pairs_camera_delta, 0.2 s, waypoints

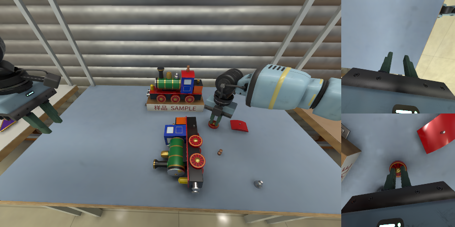R 202 39 562, 0 73 69, 83 39 -41, 14. L -345 31 351, 0 73 68, -9 68 -73, 30. Base. Camera 444, 0 -73 -69

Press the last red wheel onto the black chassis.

R: position x=-11 y=-19 z=-25 rotation rx=+0.0 ry=+6.9 rz=+5.5 grip=-14 | L: position x=+0 y=+0 z=+0 | base forward=+0 left=+0 turn_left=+0.0
